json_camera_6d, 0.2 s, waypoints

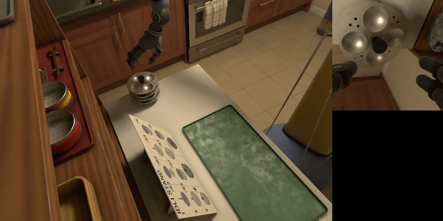R -120 -233 1044, -37 56 74, -76 28 -59, 90, tips 0 -57 177, 15 55 178, -15 56 178. Camera 912, -11 -61 -79
{"arm": {"position": [-0.120, -0.233, 1.044], "rotation": [0.536, 0.780, -0.323, -0.757, 0.276, -0.592], "gripper": 0.090, "thumb": [0.000, -0.057, 0.177], "index": [0.015, 0.055, 0.178], "middle": [-0.015, 0.056, 0.178]}}

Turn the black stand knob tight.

{"arm": {"position": [-0.110, -0.246, 1.028], "rotation": [0.498, 0.826, -0.265, -0.704, 0.207, -0.679], "gripper": 0.090, "thumb": [0.000, -0.057, 0.177], "index": [0.015, 0.056, 0.178], "middle": [-0.015, 0.056, 0.178]}}
